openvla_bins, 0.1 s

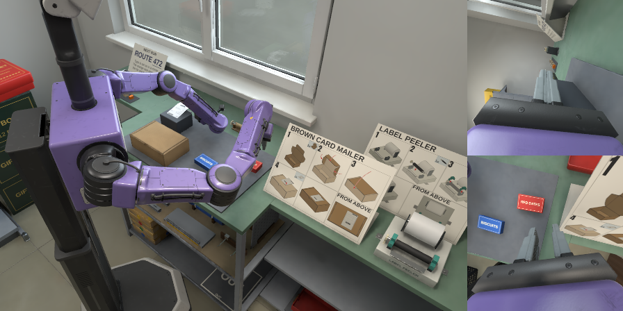R 99 -42 1314, 8 49 87, 96 19 -20, 29. L -207 -252 1724, -65 -50 58, -1 76 64, 0. Base. Camera 1830, 1 -76 -65

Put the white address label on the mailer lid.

128 128 128 128 128 128 77 127 125 117 130 124 121 0 128 128 128
